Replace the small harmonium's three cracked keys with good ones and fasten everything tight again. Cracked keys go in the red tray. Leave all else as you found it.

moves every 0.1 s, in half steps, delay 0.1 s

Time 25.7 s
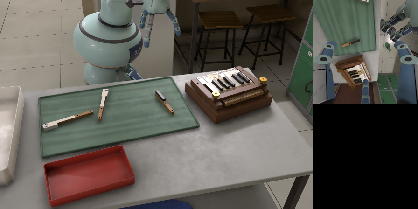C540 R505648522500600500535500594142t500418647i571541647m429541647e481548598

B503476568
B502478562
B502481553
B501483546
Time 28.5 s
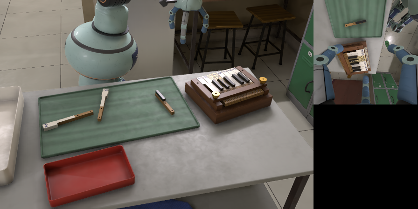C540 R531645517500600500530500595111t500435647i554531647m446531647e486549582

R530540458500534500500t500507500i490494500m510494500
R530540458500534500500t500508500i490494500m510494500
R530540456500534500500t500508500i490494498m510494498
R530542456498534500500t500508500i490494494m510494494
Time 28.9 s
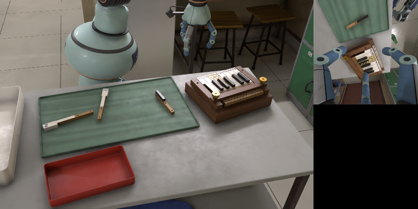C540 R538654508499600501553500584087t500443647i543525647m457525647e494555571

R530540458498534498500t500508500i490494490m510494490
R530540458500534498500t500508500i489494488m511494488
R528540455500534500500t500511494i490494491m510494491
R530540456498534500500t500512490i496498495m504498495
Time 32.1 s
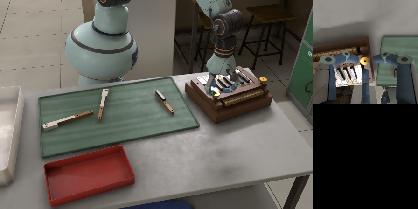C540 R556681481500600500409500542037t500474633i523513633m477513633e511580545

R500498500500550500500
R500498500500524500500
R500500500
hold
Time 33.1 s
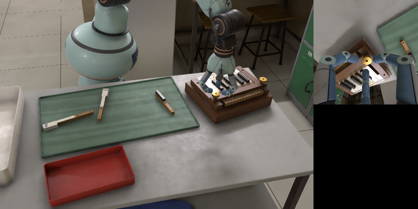C540 R556682482500600500427500568037t500474633i523513633m477513633e511579545

R498530514
R499524506
R500520500
R500516500
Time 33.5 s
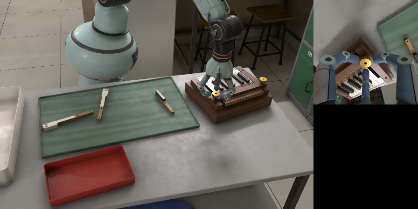C540 R556688484500600500428500569037t500474633i523513633m477513633e512580545

R500510500
hold
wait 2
Rt500504500i496497500m504497500
hold
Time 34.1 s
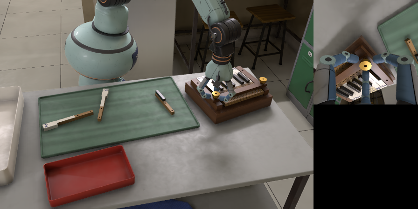C540 R556689484500600500428500569037t500474633i523513633m477513633e512581545

Rt500504500i496497500m504498500
Rt500503500i495498500m505498500
Rt500503500i495498500m504498500
Rt500503500i495498500m501500500
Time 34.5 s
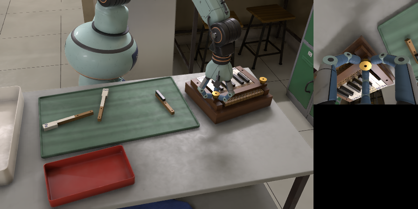C540 R556689484500600500428500569026t500478633i518510633m482511633e512581545

Rt500504500i500500499m499500500
Rt500500499i498499498m503498498
Rt500502498i495497497m507496497
Rt500503497i493496496m508495495
R500500498500494500500m507496496
R500500498500484500500
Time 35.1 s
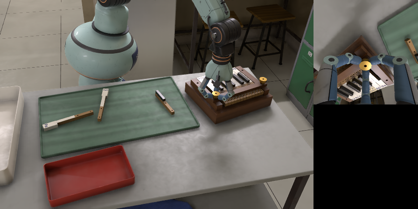C540 R555689484500600500428500569022t500480632i516509632m483510633e512581545

R500498498498458500500
R500498498498422500500t500504498i493495496m508496496
R500498498500398500500i493495495m509496495
R500500498500392500500
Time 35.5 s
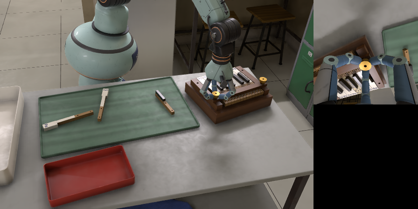C540 R555689484500600500409500541021t500481632i515509632m483509632e512581545

R500500498500394500500
R500498498500392500500i493495496
R500498498500392500500
R500498500500392500500
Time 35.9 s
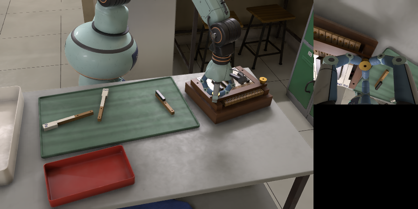C540 R556689484500600500412500452021t500480632i515509632m484509632e512581545

R502498500500390500500
R502500500500392500500
R500500500500394500500
R500498500500392500500
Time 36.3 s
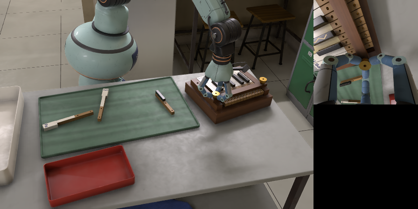C540 R556689484500600500476500403021t500480632i515508632m484509632e512581545

R500498500500390500500
R500500500500390500500
R500500500500392500500
R500498500500392500500
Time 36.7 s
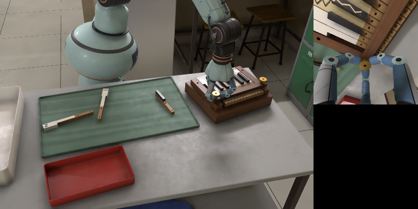C540 R556689484500600500555500417021t500480632i515508632m484509632e512581545

R500498500500392500500
R500500500500392500500
R498500498500392500500
R498498498500392500500
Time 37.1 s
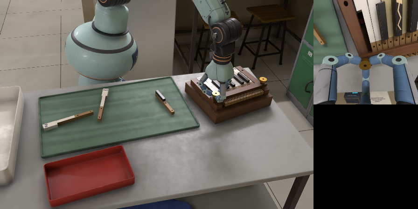C540 R556689484500600500599500484021t500480632i516508633m484509632e512581545

R498500498500390500500
R498500498498394500500t500505497i491496495m506495496
R498498498498394500500
R500498498500392500500
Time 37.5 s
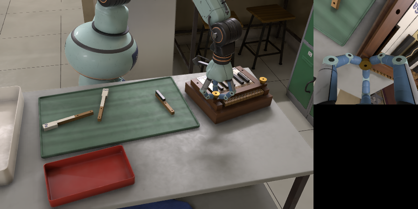C540 R556689484500600500578500562021t500481632i516509633m484509632e512581545

R500500498500392500500
R500500498500392500500
R500498498500390500500
R500500498500392500500
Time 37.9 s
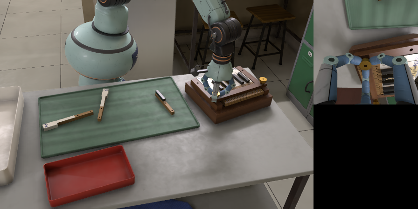C540 R556689484500600500507500600021t500481632i515509633m484509633e512581545

R500500498500418500500
R500500498500462500500i492494494m508495495
hold
hold
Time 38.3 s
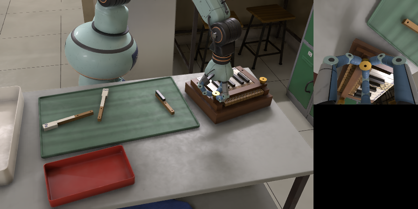C540 R556689484500600500461499592021t500481632i515509632m484509633e512581545

Rt500503498i494496496m506497496
R500498498500504500500t500501499i498499499m502499499
R500498498500508500500t500499500i501501500m499500500
R502500500500518500500t500497500i503502500m498501500
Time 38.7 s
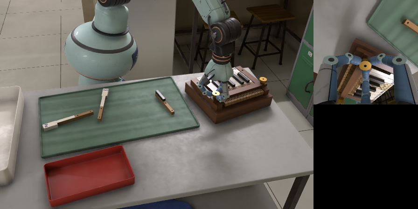C540 R556689484500600500463500593023t500480632i516510633m483510633e512581545

R502500500500550500500t500496500m497501500
R500500500500584500500
R500500500500600500500t500499500i502501500
R500500500500604500500m499501500
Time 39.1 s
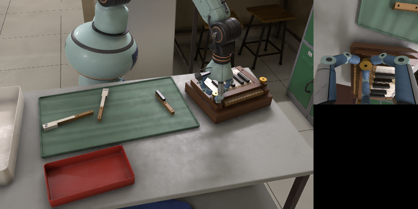C540 R556689484500600500507500600029t500476632i518511632m480511633e512581545

R500500500500602500500
R500500500500602500500i501500500
R500500500500602500500t500500501
R500500500500602500500
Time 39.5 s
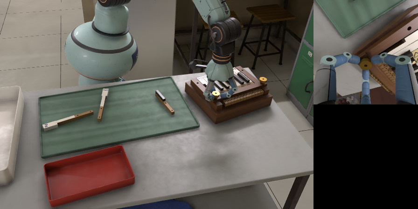C540 R556689484500600500575500566030t500477632i520512633m480512633e512581545

R500500498500604500500
R500502498500602500500
R500502500500602500500
R500500500500604500500
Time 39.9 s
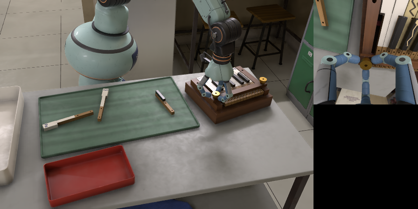C540 R556689484500600500599500484031t500477633i520512633m480512633e512581545

R500498500500602500500
R500500500500602498500
R500500498500600498500
R500500498500602500500
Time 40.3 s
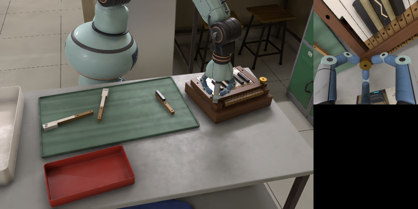C540 R556689484500600500567500425031t500477633i520512633m480512633e512581545

R500500500500600500500
R500500500500600500500
R498500500500602500500
R498500500500602500500
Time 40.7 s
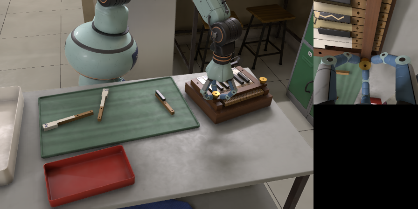C540 R556689484500600500496500400031t500477633i520512633m480512633e512581545

R500500500500602498500
R500500500500602498500
R500500502500604500500
R500500502500602500500
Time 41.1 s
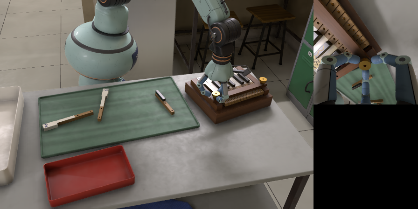C540 R556689484500600500427500432031t500477633i520512633m480512633e512581545

R500500500500602500500
R500500500500600500500
R500500500500600500500
R500500502500600500500
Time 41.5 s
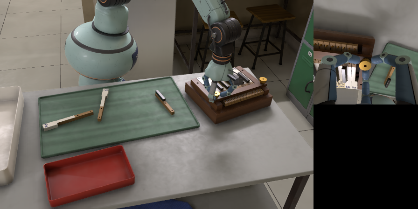C540 R556689484500600500400500503031t500477633i520512633m480512633e512581545

R500500502500604500500
R500500500500596500500
R500500500500558500500
R500500500500520500500
